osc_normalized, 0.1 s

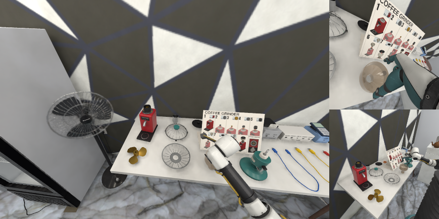R 378 -416 155, 0 0 -100, 64 -76 0, 96, tips 15 -12 123, 24 104 125, 6 106 126, -10 40 66, -22 39 59. Base. Camera 81 -26 726, 80 -20 -56, -24 -97 0

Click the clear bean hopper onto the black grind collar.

[0.005, -0.001, -0.009, 0.000, 0.000, 0.000, -1.00, 0.000, 0.000, 0.000, 0.000, 0.000, 0.000, 0.000, 0.000, 0.000, 0.000, 0.000, 0.000, 0.000, 0.000, 0.000, 0.000, 0.000, 0.000]
